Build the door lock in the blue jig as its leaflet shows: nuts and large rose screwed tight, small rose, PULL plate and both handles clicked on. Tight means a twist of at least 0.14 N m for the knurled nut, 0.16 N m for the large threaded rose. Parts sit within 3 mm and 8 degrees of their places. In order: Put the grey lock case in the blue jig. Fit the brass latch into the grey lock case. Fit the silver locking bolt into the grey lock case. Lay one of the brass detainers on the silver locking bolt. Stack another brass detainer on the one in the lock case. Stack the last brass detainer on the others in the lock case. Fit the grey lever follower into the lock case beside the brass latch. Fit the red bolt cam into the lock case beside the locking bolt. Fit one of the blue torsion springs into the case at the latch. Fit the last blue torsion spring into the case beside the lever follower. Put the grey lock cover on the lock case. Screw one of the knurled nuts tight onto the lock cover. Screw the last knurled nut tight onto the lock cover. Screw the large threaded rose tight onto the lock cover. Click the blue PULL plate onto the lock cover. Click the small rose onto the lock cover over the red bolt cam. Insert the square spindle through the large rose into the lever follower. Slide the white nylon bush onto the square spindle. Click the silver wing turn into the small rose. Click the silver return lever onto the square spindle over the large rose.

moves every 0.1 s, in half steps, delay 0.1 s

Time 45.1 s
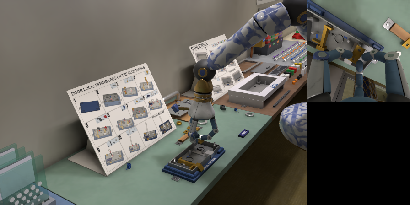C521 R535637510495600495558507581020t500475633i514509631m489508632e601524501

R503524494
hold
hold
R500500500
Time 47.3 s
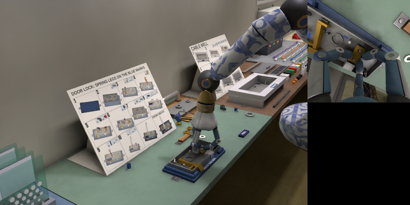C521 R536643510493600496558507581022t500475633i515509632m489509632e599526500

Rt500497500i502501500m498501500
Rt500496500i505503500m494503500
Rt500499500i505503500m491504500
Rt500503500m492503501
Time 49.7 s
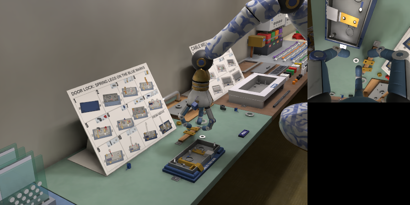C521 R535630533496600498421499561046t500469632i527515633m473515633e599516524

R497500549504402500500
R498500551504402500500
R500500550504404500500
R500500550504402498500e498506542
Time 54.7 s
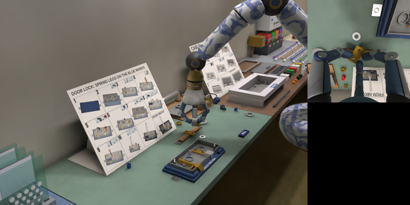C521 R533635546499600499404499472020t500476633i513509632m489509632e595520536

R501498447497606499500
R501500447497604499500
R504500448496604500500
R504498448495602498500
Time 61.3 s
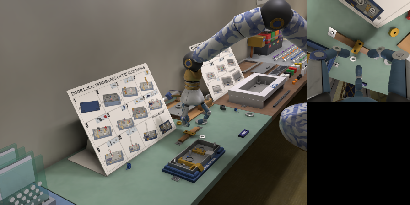C521 R532636551500600500559500581046t500469633i527516633m473516633e590529517

R502500499
R500508500
R499524498502500499500
R497532499
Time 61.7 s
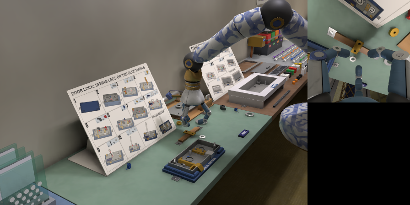C521 R532638551500600500559500581046t500469633i527516633m473516633e589530517

R497532499
R500528500
R500526500
R500520500
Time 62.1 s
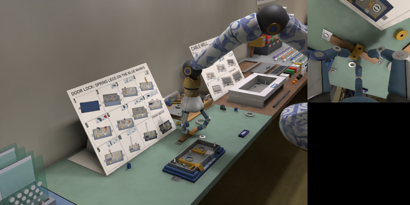C521 R531644551501600500559499581046t500469633i527516633m473516633e587534517

hold
hold
hold
Rt500503500i496497500m505497500
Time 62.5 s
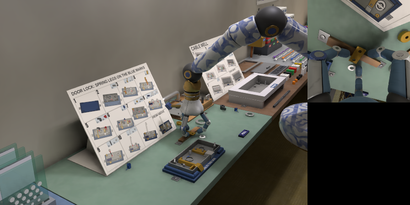C521 R531646551500600500559499581046t500469633i526516633m473516633e587534518

hold
Rt500503500i496497500m505497500
Rt500506500i496497500m505497500
Ri496498500m505497500
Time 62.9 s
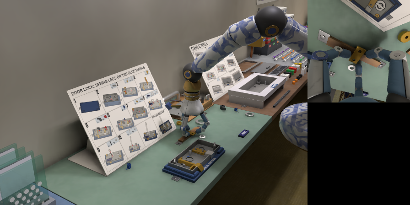C521 R531646551500600500559499581033t500475633i521512633m480512633e587534518

Rt500504500i495498500m505497500
Rt500503500i495498500m505497500
Rt500498500i496497500m501500500
Ri496497499
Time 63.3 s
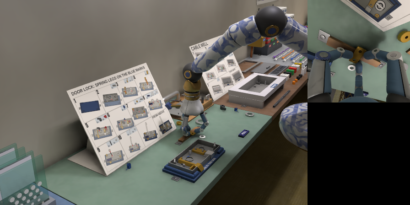C521 R531646551500600500559499581026t500476633i517511633m483510634e587534518

Ri495496499m499500499
hold
Rt500502500i500499500m501499500
Rt500505498i499499498m504497498
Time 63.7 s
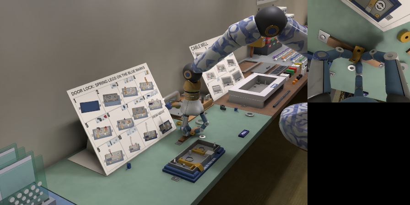C521 R531646551500600500559499581025t500475633i514508633m483510633e587534518

Rt500506498i497497497m506496497
Rm504496497
hold
hold
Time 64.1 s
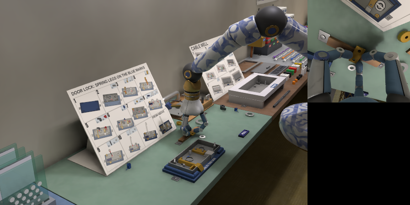C521 R531646551500600500559500581021t500476633i512509632m486509631e587534518

R502472495m501497499
R503446485
R505442450498500501500
R506454415496500502500i498497498m502498498
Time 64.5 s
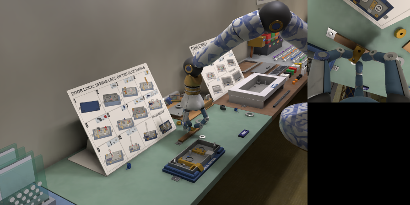C521 R532637546499600500559500581021t500476633i512509632m486509631e591528515

R509470391496500502500
R511480381495500503500
R510486379495500503500
R510492388495500503500
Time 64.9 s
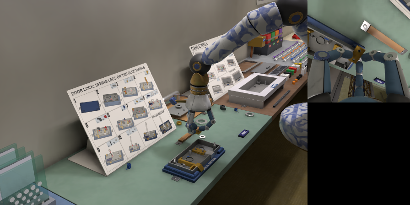C521 R534632521497600497559504581020t500476633i511509631m487509630e600523504

R507514424
R504534461
R501528486
R500510496498500501500
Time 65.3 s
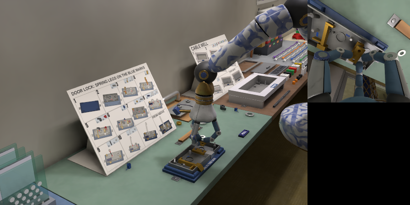C521 R535637510497600496559506581020t500476633i511509631m487509630e601525499

hold
hold
R502502504496500502500
R503506505495502503500
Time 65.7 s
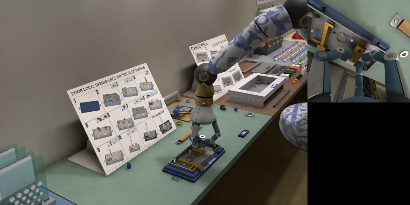C521 R535637510496600494559507581020t500476633i511509631m487509630e600525500

R502508504
R501510502
R500510500
R500510500
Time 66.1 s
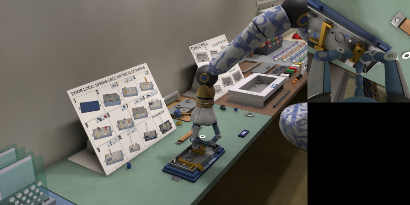C521 R536640510495600493559509580020t500476633i511509631m487509630e599525501

R500510500
R500508500
R500508500
R500508500
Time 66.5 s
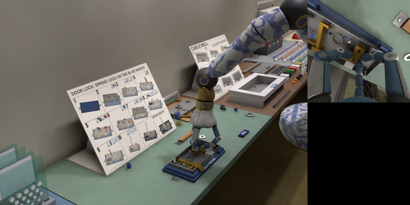C521 R536642510495600493559509580020t500476633i511509631m487509630e599526501

hold
hold
hold
Rt500504497i499497499m500498500
Rt500502498i503500500m497500501
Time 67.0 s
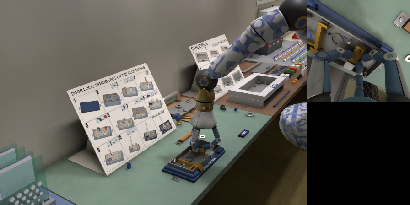C521 R535642510495600493559509580020t500476633i511509631m487509630e598527501

Rt500500499i508502501m493502502
Ri510503501m492503502
Rm493503502
Ri505503501m497502501
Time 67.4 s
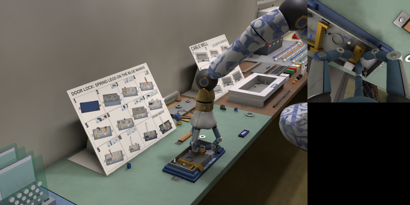C521 R536642510495600493559509580030t500476632i519511632m480512632e598527501

Ri504502501
Ri503502501
Ri502501501
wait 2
R501472502i501500501e513490495
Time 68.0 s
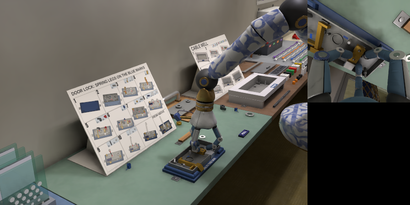C521 R536642510495600493559509580034t500476632i522513632m479512633e598527501

R501444502
R502436499i499500500
R500446500
R500468500
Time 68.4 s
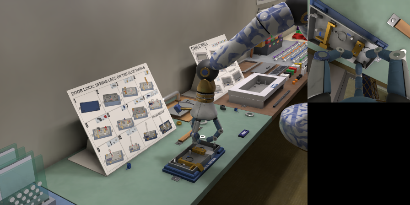C521 R536630510495600493559509580034t500476632i522513633m479512633e604521501

Ri499499500
hold
hold
Rt500498502i502501502m498501502
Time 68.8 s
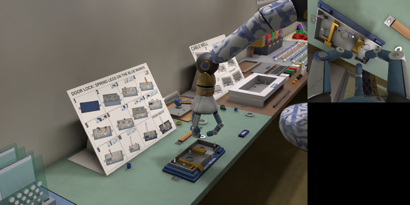C521 R536629511495600493559509580034t500475633i522512633m479512633e604520501

Rt500486510i512507510m487507510
Rt500469516i530518516m469518516
Rt500451512i540523512m459523512
Rt500462504i536521503m464521503
Rt500475498m478512498
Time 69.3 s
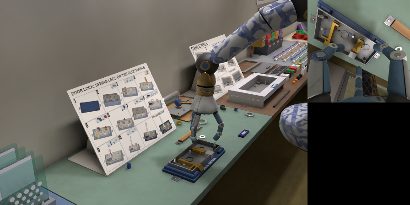C521 R536629511495600493559509580114t500435650i556532650m444532649e604520501

Rt500489497i510506497
Rm497502499
hold
R504494512t500510500i495497500m505498500
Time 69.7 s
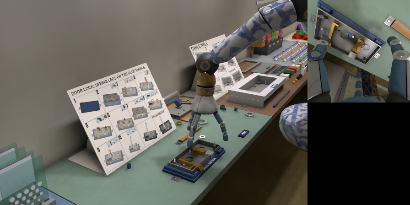C521 R536629511495600493559509580142t500418646i571541647m429541647e604520501

R512486530502504499500t500515500i490494500m510495500
R522486558502510499500t500512500i490494500m509495500
R534494588501514497500t500507500i491495500m508495499
R541500605501514497500t500505500i490495500m509495499
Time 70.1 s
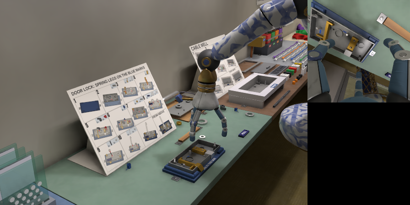C521 R539627520495600494563508577123t500432647i560535647m439536647e606517506

R544504611501516497500t500504500i490494500m509495500
R545504612503516496500t500505500i491494500m510494500
R545502612503516496500t500506500i490494500m510494500
R545502612503516496500t500507500i490494500m510494500e490496540
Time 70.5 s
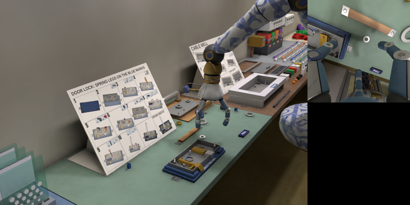C521 R548628544496600495572506569101t500438647i549528647m450529647e605513516

R546504614503516496500t500508500i490494500m510494500e486500542
R546504614503518496500t500508500i490494500m510494500e484504547
R546504614504518498500t500508500i489494500m510494500
R545504612504516498500t500508500i489494500m510494500
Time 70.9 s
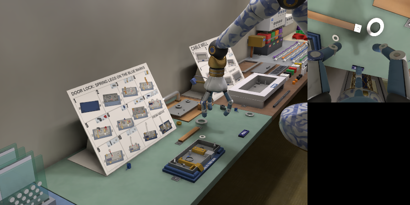C521 R559628572498600497581504558073t500449647i535520647m464521647e601514527

R545504612504516498500t500511500i489494500m511494500
R545502612504516498500t500512500i489494500m511494500
R547502613503516496500t500512500i495497500m509495500
R544504611504516498500t500512500i495497500m505497500
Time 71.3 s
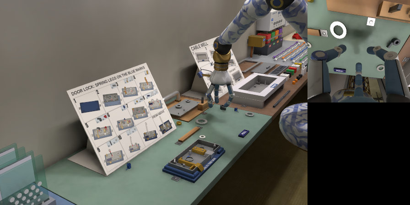C521 R567629594499600498587502549048t500462647i524514647m475515647e598517541

R542504607504516498500t500512500m503498500
R537508589502514499500t500502499i494497498m505497498
R525520559502510499500t500504498i491495496m509495496
R513520529t500501500i500500499m500499500e487520518
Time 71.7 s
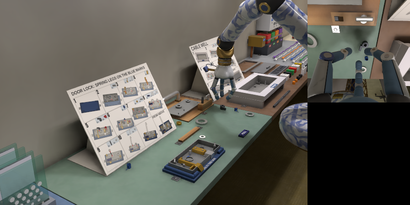C521 R575631615500600499592500539033t500472646i519511646m481511646e596522553

R504510512t500505500i499499500m501499500
Rt500506499i497498499m503498499
Rm505497498
Rt500500501i504503502m496503502
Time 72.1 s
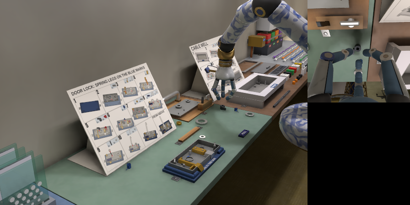C521 R576633617500600500592500538023t500478645i515509645m484509645e595524554

hold
R500502500
R499514498500502500500t500499500
R497528495i501500500m499500500
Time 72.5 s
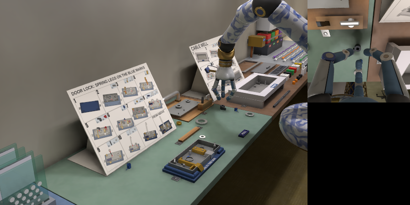C521 R576634617500600500593500538031t500476647i520512647m480512647e594524554

R498534496501502502500
R499532498
R500528500
R500524500
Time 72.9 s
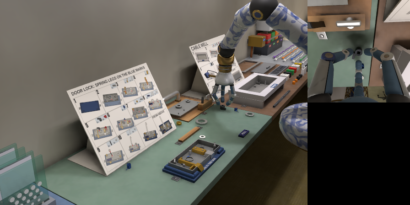C521 R576641617500600500593500537032t500476646i520512647m479512647e592527556

R500514500
hold
hold
Rt500502500i497498500m503498500
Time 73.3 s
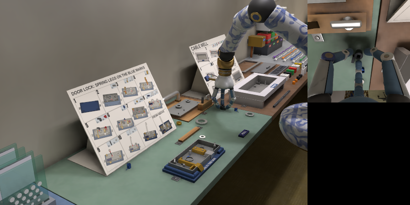C521 R576643617499600500593500537031t500476646i520512647m479512647e592528556

Rt500504500i495497500m505497500
Rt500504500
Rt500504501i495497500m505497500
Rt500504501i495497500m505497500
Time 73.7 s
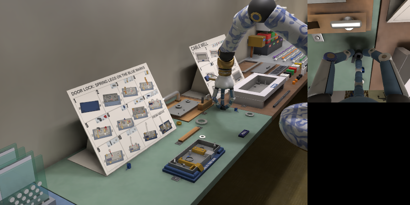C521 R576643617499600500593500537021t500481647i515509647m484509647e592528556

Rt500505500i495497500m505497500
Rt500502499i497498499m503499499
Rt500505497i493496496m507496496
Rt500508495i489494493m511494493
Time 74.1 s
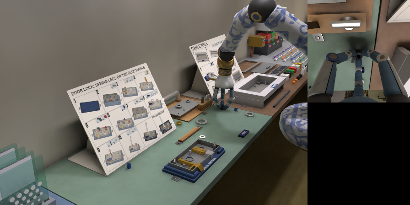C521 R576643617499600500593500537018t500482647i514508647m486508647e592528556

hold
hold
Rt500508497
hold
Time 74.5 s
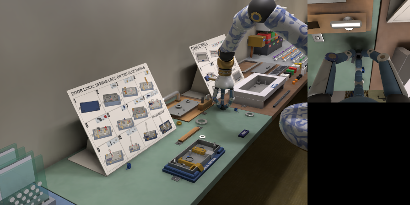C521 R576643617499600500593500537017t500482646i514508646m486508646e592528556

hold
R497472490500488500500
R489448476502472499500
R478458451502440499500
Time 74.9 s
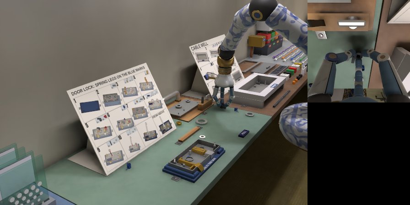C521 R575638614499600501589500546017t500482646i514508646m486508646e594524553

R467482427499410498500
R462492416499398498500
R460492413499394498500
R460492413499396498500
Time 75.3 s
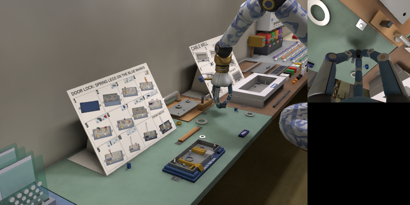C521 R567635597500600501535499594017t500482646i514508646m486508646e599517546

R460492413499394498500
R462494412499394498500
R462494412499392498500e512488475
R460494413500392500500e508490477
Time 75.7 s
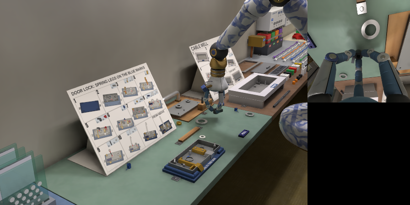C521 R559633578500600501457499590017t500482646i514508646m486508646e603513541

R460492413500394500500e508492482
R461492414499396498500e504496486
R461492414499394498500e501498488
R460494413497394499500m509493495e498500488
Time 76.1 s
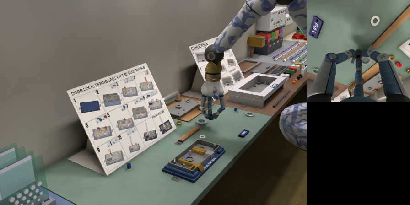C521 R551632559500600501405500531017t500482646i514508646m486508646e604511537

R461494414497396499500
R462494413499396498500
R462492413500394500500
R460494413498394501500
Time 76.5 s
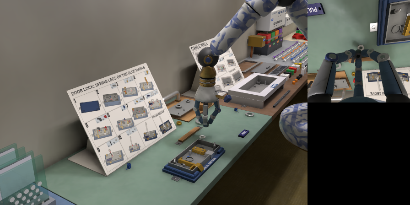C521 R541630537500600501417501444017t500482647i514508646m486507646e602513534

R460494413498394501500
R461494414500396500500
R463494415500396500500
R462492413500394500500
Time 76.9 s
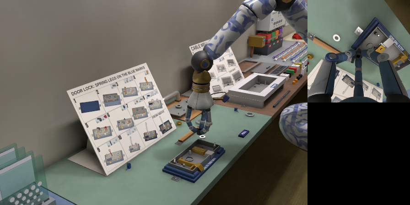C521 R534629521500600501472501404017t500482647i514508646m486507646e597517533

R461492414500394500500
R462496416500396500500
R464500420498402501500
R475520445498432501500
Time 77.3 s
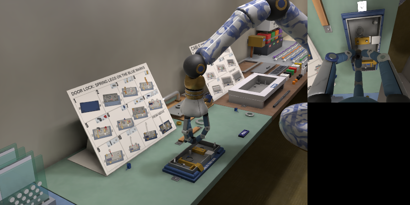C521 R525629501500600501554500416017t500482647i514508646m486507646e591525530

R488536470498464501500
R496528488498486501500
R501510497500496500500
hold
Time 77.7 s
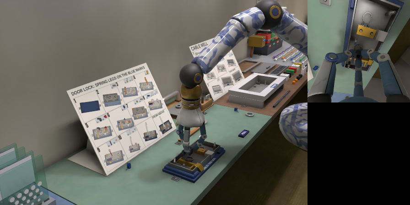C521 R524634498500600500563500422017t500482647i514508646m486507646e587530529

R500500500
hold
R498500501498500501500i491494495m510495495
R498502501
R500508500
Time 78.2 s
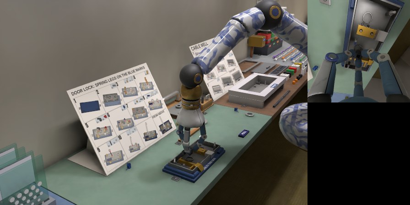C521 R524634498500600500563500422017t500482647i514507646m486508646e587530529

R500512500
R500516500
R500518500
R500520500
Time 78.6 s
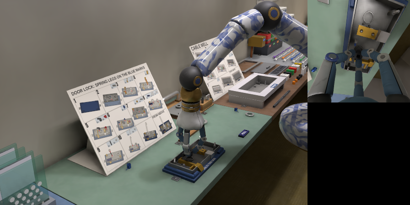C521 R524637498500600500562500422017t500482647i514507646m486508646e586532529

R501518502
R501512502
hold
hold
